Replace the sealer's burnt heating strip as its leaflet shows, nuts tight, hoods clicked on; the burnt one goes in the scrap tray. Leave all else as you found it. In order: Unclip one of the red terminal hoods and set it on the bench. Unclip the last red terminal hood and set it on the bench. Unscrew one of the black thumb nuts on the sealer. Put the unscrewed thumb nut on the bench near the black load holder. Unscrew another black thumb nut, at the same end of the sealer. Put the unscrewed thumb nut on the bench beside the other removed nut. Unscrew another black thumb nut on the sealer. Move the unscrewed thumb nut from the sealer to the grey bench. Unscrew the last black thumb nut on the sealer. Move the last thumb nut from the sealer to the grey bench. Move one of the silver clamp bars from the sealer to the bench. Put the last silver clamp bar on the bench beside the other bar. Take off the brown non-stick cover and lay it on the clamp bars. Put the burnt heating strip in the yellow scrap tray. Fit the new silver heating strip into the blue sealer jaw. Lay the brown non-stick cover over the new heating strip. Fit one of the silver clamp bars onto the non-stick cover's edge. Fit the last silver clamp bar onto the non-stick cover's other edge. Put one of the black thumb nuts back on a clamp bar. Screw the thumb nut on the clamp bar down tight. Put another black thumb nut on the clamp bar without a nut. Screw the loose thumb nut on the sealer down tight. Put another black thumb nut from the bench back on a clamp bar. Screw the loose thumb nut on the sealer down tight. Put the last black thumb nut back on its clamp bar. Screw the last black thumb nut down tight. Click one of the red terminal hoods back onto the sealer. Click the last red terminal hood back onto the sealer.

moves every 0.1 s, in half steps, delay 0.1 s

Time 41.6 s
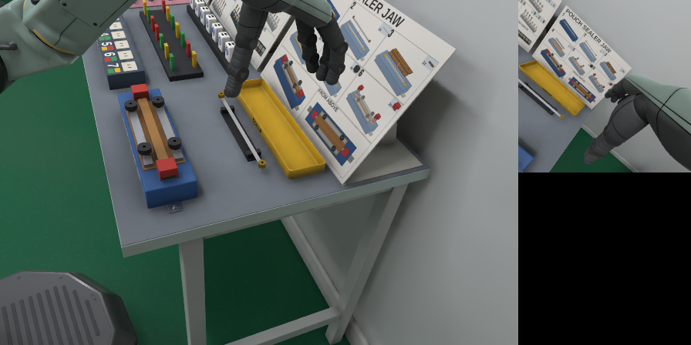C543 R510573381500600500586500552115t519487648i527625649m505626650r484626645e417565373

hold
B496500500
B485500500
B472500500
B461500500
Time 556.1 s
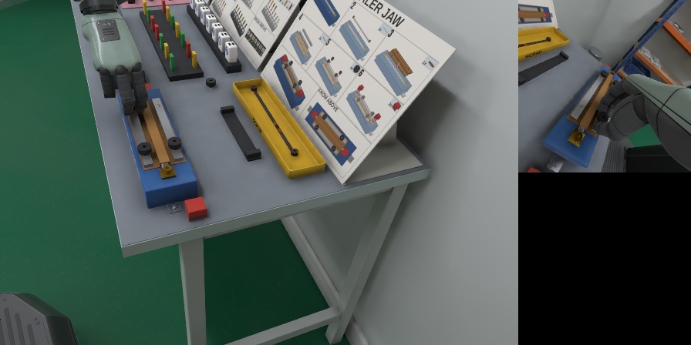C543 R443619429500600500542500409022t519536648i532578650m507576649r487552568e371557389

R496500498500420500500i500499500
R496500498500416500500i500499500
R499500498501418497500m500499500
R499500498501422497500t500499500m500499500r500499502
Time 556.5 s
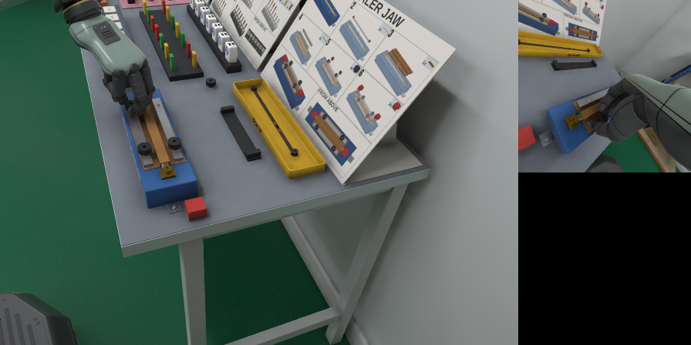C543 R442619428499600500584501446022t519536648i531577650m507577649r487552568e360562375

R499500498502428499500i499501500m500501500r500498506
R499500498502432499500t500498500r500499506
R499500498502438499500r500499507
R501500497502444499500m501501500r500499506
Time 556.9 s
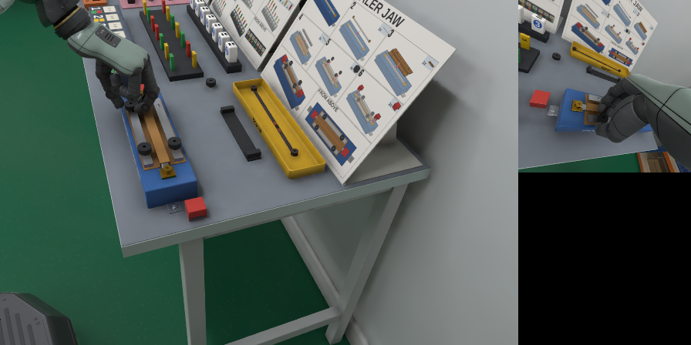C543 R442619428500600499600500500024t519535648i531578650m507577649r487550573e351564364

R501500497502446499500
R501500497502448499500r500499503
R502498499502452499500
R500500500500452500500
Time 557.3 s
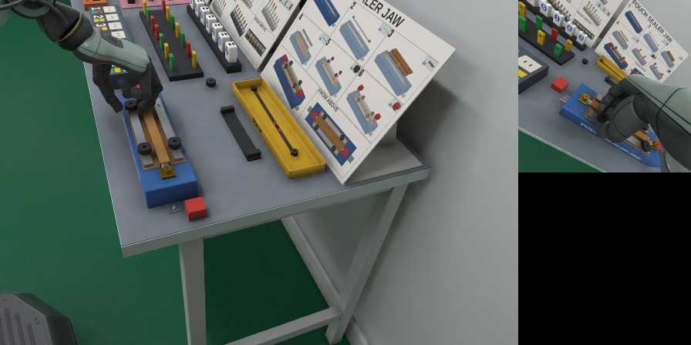C543 R442619428500600500591500541025t519534648i531578650m508578649r487549579e347564360

R500500500500452500500
R502500499501450502500
R502500499501448502500
R501500497500444500500
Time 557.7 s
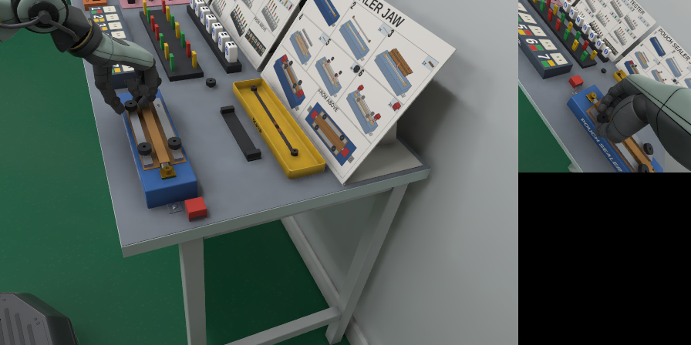C543 R443619428500600500569500572025t519534648i531578650m508578649r487548580e349564361

R502500499500442500500
R502500499501438502500
R502500499499432503500
R502500499498426501500
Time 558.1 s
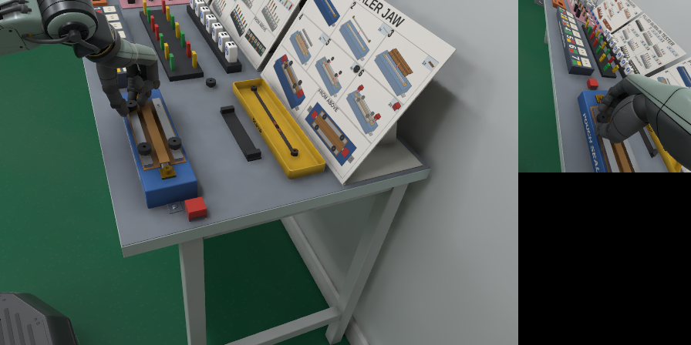C543 R443619427501600500531499595025t519534648i531578650m508578649r487548580e358563365

R502500499498422501500
R502500499498416501500
R503500501499412503500
R503500501499412503500
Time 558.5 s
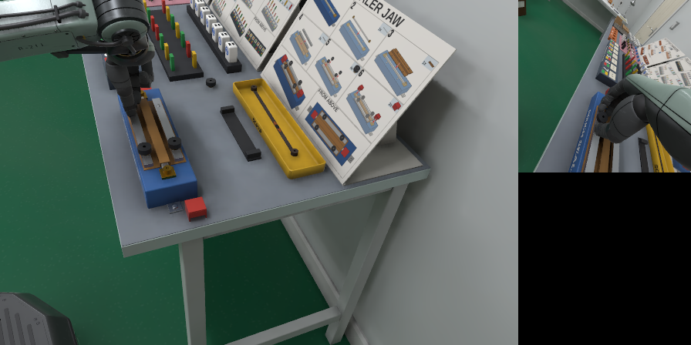C543 R443619427501600500471500596025t519534648i531578650m508578649r487548580e375559370

R501500502498412501500t500504500i500496500m500497500
R501500502496414501500
R500498500497444502500i500496500m500496500
R499498498497480502500t501500500i500499500m500501500
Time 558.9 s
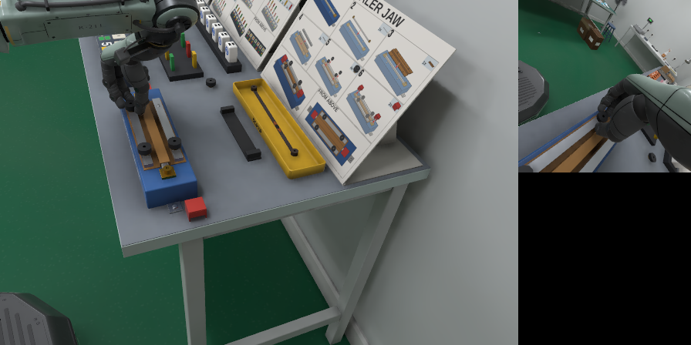C543 R444619428501600501417500556021t519536648i531576650m508576649r487548580e393550380

Rt501510497i499494498m500496498r500500498
Rt503524492i498488496m499490496r500500496
R500498500500500500500t504534486i497483493m499484493
Rt504532487r500500496
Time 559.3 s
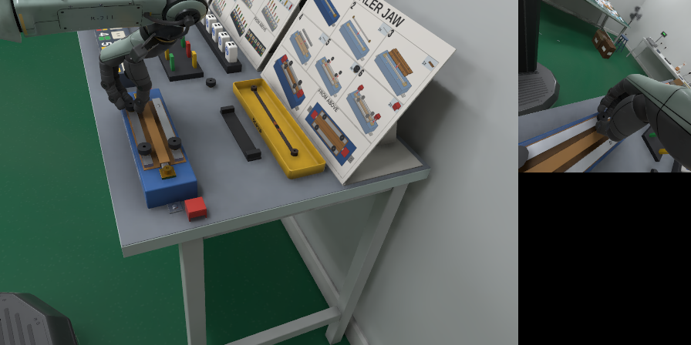C543 R443619427500600500413500549016t519539648i530574650m508575649r487548578e396549382

R500498500500514500500t503527490i498485495m499486495r500500497
R500498500500548500500t502522492i499488496m499489496r500500497
R499498498499576498500t502521493i499489497r500501497
R499500498500586500500t502519493m500490496r500501497
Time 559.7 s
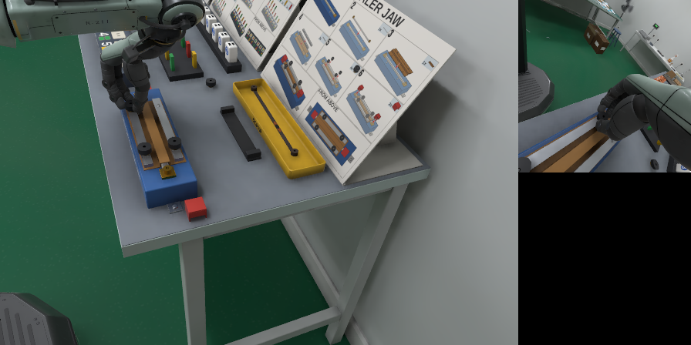C543 R443619427500600500422500563014t519541648i531574649m507574649r487548573e392551379

R497500499502588499500
R498500501502588499500t504519493r500501497
R498500501502584499500t504519494m500491496
R498500501499580498500t504518494i498491497
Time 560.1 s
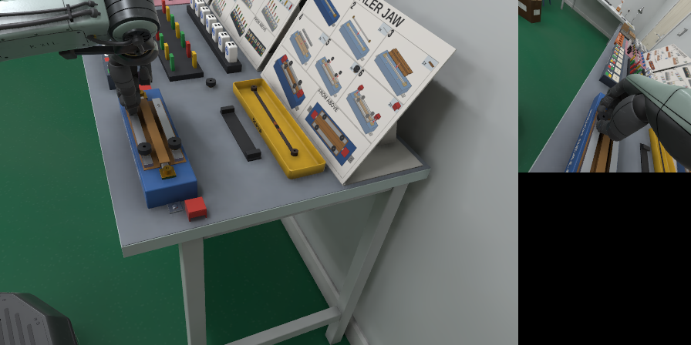C543 R443619427499600500479500598014t518540647i531573649m507574649r487550570e374560370

R498500501499576498500t504517495m500492497r499501498
R498498501501570497500t504516495i498492497m500493497r499502499
R498498501502564499500
R499500503502560499500t503516495
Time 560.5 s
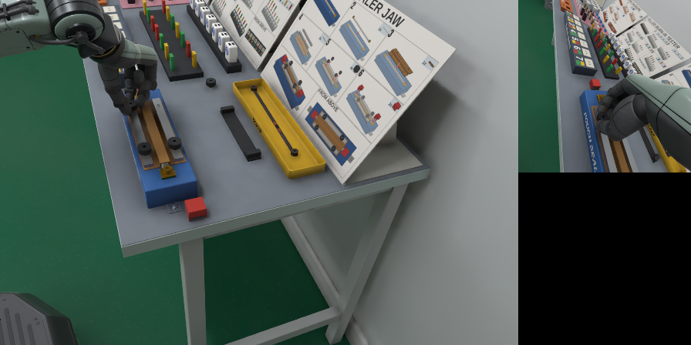C543 R443619427500600500537500593014t519540648i531573649m507574649r486551567e357563364

R499500503499556498500
R501498502499554498500
R501498502500550500500
R501498502500548500500t504517494
